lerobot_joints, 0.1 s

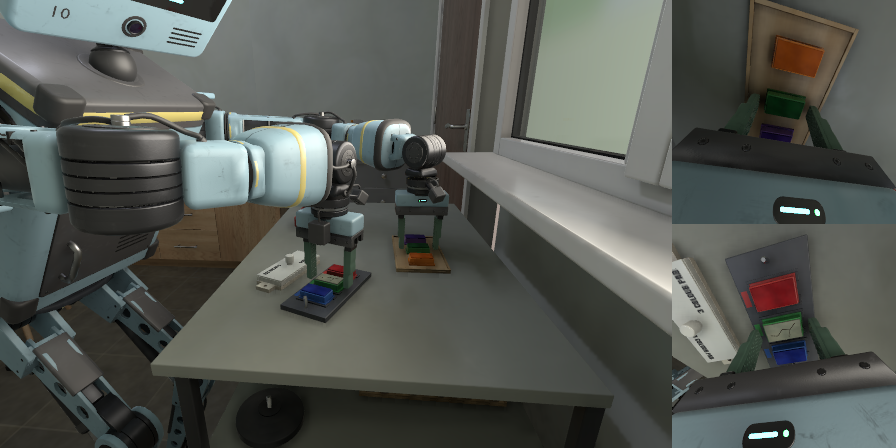R joints 120 7 -93 81 89 -86 -3, 518 29 34, -2 0 -100, 98 -21 -2, 66. L joints 120 29 -92 60 90 -85 -48, 662 252 27, 0 -1 -100, -98 -19 0, 66. Torso joints 311. Base. Camera 697 -515 320, -28 91 -31, 96 29 -2
{"right_j1.pos": 120.1, "right_j2.pos": 6.6, "right_j3.pos": -93.0, "right_j4.pos": 81.2, "right_j5.pos": 88.7, "right_j6.pos": -86.3, "right_j7.pos": -3.3, "right_grip.pos": 60, "left_j1.pos": 119.6, "left_j2.pos": 29.0, "left_j3.pos": -92.2, "left_j4.pos": 60.0, "left_j5.pos": 89.7, "left_j6.pos": -84.5, "left_j7.pos": -48.2, "left_grip.pos": 60, "t1.pos": 310.7, "forward.pos": 0.0, "left.pos": 0.0, "turn_left.pos": 0.0}

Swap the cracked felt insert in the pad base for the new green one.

{"right_j1.pos": 119.8, "right_j2.pos": 6.6, "right_j3.pos": -93.2, "right_j4.pos": 81.2, "right_j5.pos": 88.3, "right_j6.pos": -85.9, "right_j7.pos": -3.2, "right_grip.pos": 60, "left_j1.pos": 120.3, "left_j2.pos": 29.1, "left_j3.pos": -94.1, "left_j4.pos": 60.2, "left_j5.pos": 90.9, "left_j6.pos": -83.4, "left_j7.pos": -48.1, "left_grip.pos": 60, "t1.pos": 309.3, "forward.pos": -0.1, "left.pos": -0.3, "turn_left.pos": 0.0}
